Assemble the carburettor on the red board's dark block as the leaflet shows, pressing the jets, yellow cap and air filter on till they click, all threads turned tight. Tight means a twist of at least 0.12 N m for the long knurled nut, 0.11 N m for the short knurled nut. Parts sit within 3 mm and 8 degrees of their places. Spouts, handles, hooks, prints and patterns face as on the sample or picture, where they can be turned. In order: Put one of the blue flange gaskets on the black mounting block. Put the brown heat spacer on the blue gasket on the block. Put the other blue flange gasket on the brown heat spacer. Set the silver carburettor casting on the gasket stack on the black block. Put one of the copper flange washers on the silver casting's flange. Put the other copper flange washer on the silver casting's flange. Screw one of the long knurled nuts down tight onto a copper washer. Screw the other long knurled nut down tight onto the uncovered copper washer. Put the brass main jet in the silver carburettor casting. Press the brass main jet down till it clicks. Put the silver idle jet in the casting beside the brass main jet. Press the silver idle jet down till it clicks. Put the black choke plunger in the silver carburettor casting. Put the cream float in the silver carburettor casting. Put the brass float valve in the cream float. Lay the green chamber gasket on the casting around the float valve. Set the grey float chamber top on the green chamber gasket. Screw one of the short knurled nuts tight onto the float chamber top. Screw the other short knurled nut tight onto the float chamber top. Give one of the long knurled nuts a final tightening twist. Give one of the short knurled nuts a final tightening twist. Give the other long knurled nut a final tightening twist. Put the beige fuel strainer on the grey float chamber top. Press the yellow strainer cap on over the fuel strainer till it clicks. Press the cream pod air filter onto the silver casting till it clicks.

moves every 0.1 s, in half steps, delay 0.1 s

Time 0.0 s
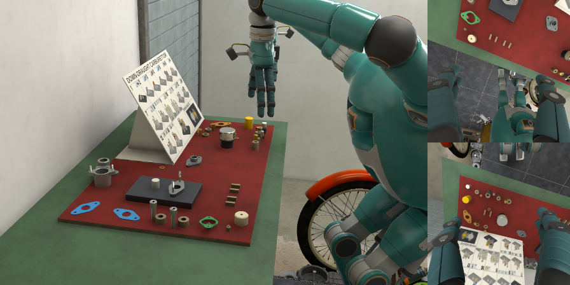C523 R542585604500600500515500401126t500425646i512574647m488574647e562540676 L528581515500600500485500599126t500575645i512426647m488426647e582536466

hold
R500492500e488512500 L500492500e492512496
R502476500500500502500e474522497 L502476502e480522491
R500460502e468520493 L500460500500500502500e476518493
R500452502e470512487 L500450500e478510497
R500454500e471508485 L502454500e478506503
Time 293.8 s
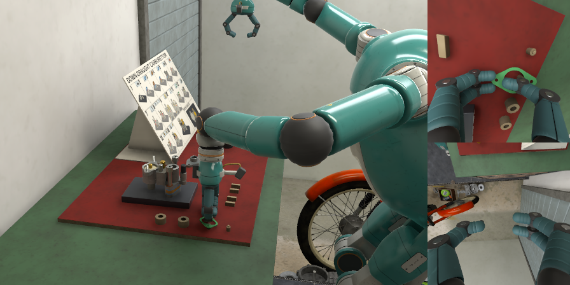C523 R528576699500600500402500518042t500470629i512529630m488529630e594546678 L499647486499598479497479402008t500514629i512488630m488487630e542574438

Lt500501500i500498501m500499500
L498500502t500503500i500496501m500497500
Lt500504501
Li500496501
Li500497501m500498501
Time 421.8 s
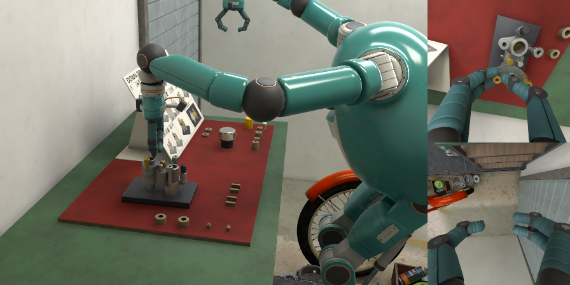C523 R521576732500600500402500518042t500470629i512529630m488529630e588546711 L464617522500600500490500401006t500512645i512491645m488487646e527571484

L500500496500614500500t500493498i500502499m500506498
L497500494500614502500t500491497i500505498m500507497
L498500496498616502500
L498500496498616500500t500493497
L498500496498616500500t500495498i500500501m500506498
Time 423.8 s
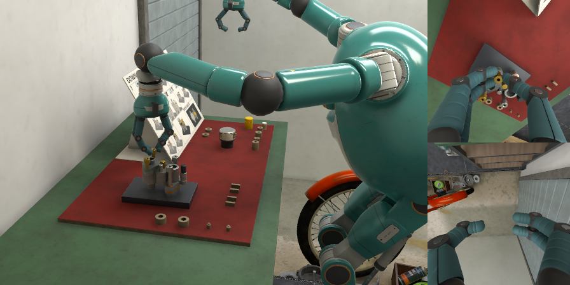C523 R521576732500600500402500518042t500470629i512529630m488529630e588546711 L463617523501600500596499528007t500514645i512490645m488488646e526568486

L502500498500608502500i500502500
L500500498500568502500
L498500500500526500500i500501500
L498500500500504500500t500495498i500499500m500502499
Lt500496498i500498500
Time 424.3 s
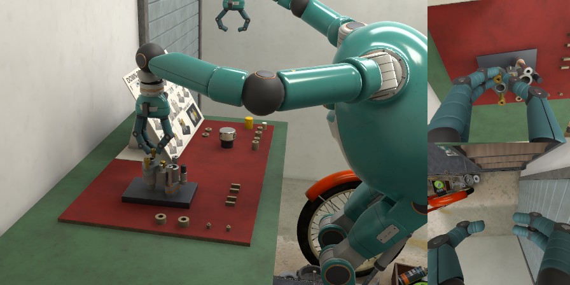C523 R521576732500600500402500518042t500470629i512529630m488529630e588546711 L463617523500600500594500466005t500513646i512492645m488488646e526568485

Lt500498499m500501500
L498500500500496500500t500499500i500500501m500501500
L498500500500492500500t500501500i500501500m500499500
L496500500500480500500t500502500i500499500m500498500
L496500500500464500500t500503500i500497500m500496500
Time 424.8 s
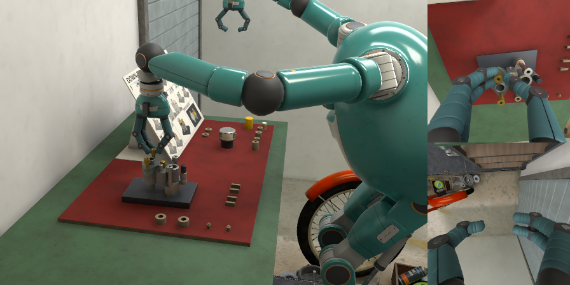C523 R521576732500600500402500518042t500470629i512529630m488529630e588546711 L463616523500600500596500470008t500515646i512491646m488487647e526568485

L496500500500432500500t500504500i500495500m500495500
L496500500500402500500i500493501
L496500498500390498500t500502499i500494501
L496500498500386498500
L496500496500386500500
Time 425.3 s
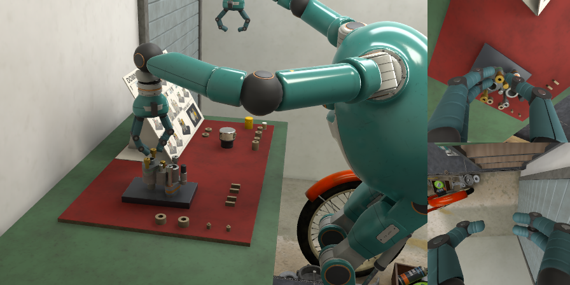C523 R521576732500600500402500518042t500470629i512529630m488529630e588546711 L462616523500600500589499546018t500519646i512484646m488482647e526568486

L498500496500386500500i500498500
L498500496500386500500
L498500496500386498500
L500500496500386498500
L502500496500386500500
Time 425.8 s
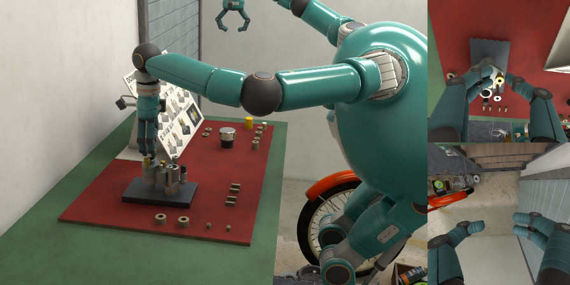C523 R521576732500600500402500518042t500470629i512529630m488529630e588546711 L461616522500600500502500600020t500519645i512482646m488482647e526569486

L501500494500386500500
L504500496500386498500
L504500496500386498500
L504500498500386500500
L504500498500386500500
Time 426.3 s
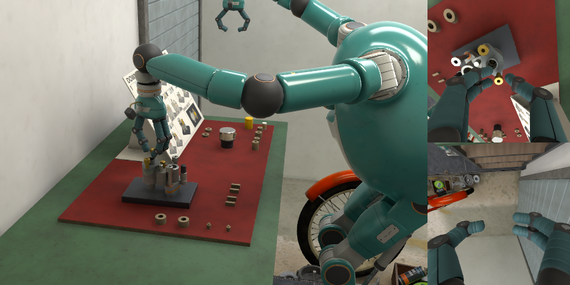C523 R521576732500600500402500518042t500470629i512529630m488529630e588546711 L462616521500600500413500549020t500519645i512482646m488482647e526569485

L506500499500386498500
L506500501500386498500
L504500502500386498500
L502500502500386500500
L502500504500386500500
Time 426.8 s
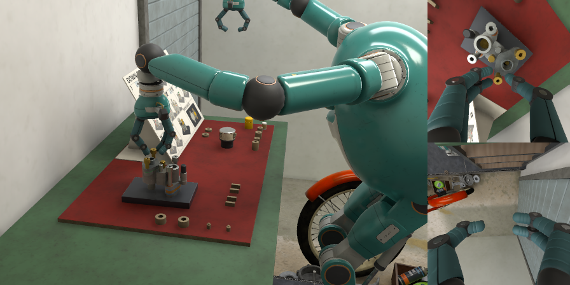C523 R521576732500600500402500518042t500470629i512529630m488529630e588546711 L463616521500600500415500448020t500519645i512482646m488482647e527570484

L502500504500386500500
L502500504500386498500
L502500504502386498500
L500500504502386500500
L498500504500386500500
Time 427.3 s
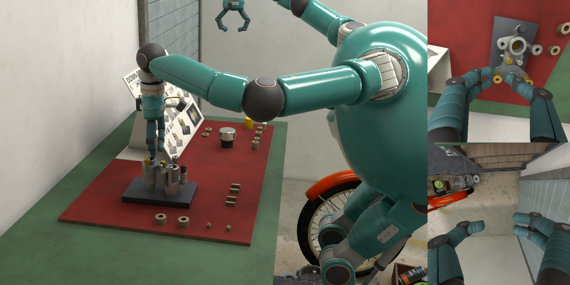C523 R521576732500600500402500518042t500470629i512529630m488529630e588546711 L464616522500600500505500400020t500519645i512482646m488482647e527571485

L499500506500394498500
L498500504500434498500
L500500500500476500500
hold
L500500500
